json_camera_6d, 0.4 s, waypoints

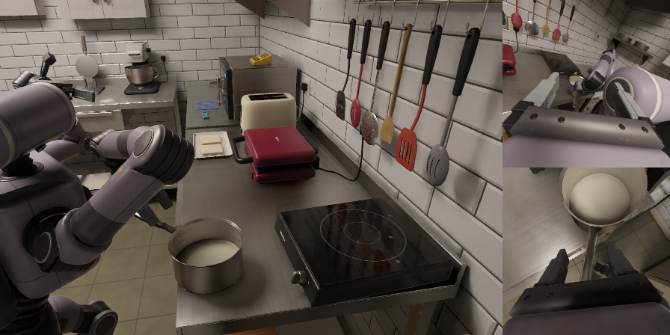R -233 114 825, 53 81 25, -20 41 -89, 68. L -485 -195 882, 88 26 -40, -45 18 -87, 94. Camera 587, -2 -89 -45
{"right": {"position": [-0.233, 0.114, 0.825], "rotation": [0.822, -0.426, -0.378, -0.198, 0.408, -0.891], "gripper": 0.068}, "left": {"position": [-0.485, -0.195, 0.882], "rotation": [0.157, -0.948, -0.276, -0.453, 0.179, -0.873], "gripper": 0.094}}

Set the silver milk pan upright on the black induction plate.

{"right": {"position": [-0.216, 0.128, 0.811], "rotation": [0.607, -0.463, -0.646, -0.512, 0.393, -0.764], "gripper": 0.068}, "left": {"position": [-0.485, -0.195, 0.882], "rotation": [0.157, -0.948, -0.276, -0.452, 0.179, -0.874], "gripper": 0.094}}
